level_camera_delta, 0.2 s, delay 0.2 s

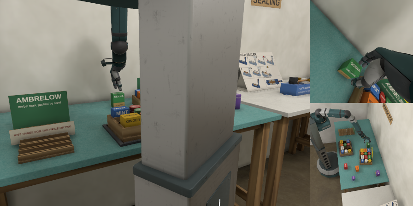R -190 209 1146, 14 99 5, -40 1 91, 52, tips 15 13 124, 22 80 126, 4 80 126. Base. Camera 322, 0 25 97, 100 0 0

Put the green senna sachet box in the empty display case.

R487501523503494497501t500499500i500500500m500500500
